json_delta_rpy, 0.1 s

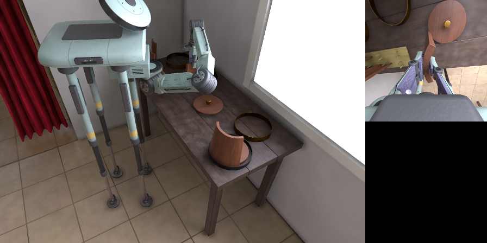R 477 152 289, -3 10 -99, 24 -97 -11, 13. Base. Camera 293 -1200 1103, 7 72 -69, 100 -8 1

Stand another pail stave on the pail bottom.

{"arm": {"position": {"x": 12.2, "y": -21.8, "z": -1.4}, "rotation": {"roll": 0.2, "pitch": 0.1, "yaw": -6.2}, "grip": 0.00}}
